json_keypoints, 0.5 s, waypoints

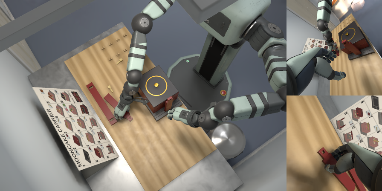R 651 -44 27, -8 -1 -100, 99 10 -8, 31, tips 13 16 104, 17 60 106, 3 60 105, -11 58 102. L 519 188 240, 1 1 -100, -30 95 0, 52, tips 12 -7 105, 18 -71 106, 3 -72 105, -11 -72 102. Base. Camera 806 310 1351, -21 -26 -94, -72 69 -3
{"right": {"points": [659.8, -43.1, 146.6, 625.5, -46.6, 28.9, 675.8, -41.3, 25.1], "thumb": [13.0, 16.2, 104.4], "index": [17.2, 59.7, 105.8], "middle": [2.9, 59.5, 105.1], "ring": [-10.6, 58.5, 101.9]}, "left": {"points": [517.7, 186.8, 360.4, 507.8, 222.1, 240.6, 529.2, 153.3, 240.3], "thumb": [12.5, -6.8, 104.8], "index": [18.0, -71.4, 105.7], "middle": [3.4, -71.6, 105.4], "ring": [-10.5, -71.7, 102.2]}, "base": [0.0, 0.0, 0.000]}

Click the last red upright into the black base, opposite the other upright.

{"right": {"points": [644.8, -86.7, 193.8, 619.0, -55.8, 79.7, 649.7, -53.4, 77.6], "thumb": [13.7, 36.4, 100.1], "index": [17.1, 45.8, 102.5], "middle": [4.0, 54.1, 103.8], "ring": [-10.4, 55.9, 101.3]}, "left": {"points": [517.6, 186.2, 360.6, 507.7, 221.6, 240.9, 529.1, 152.7, 240.4], "thumb": [11.8, -6.2, 104.8], "index": [18.0, -71.6, 105.7], "middle": [3.4, -71.3, 105.4], "ring": [-10.5, -71.9, 102.2]}, "base": [0.0, 0.1, 0.000]}
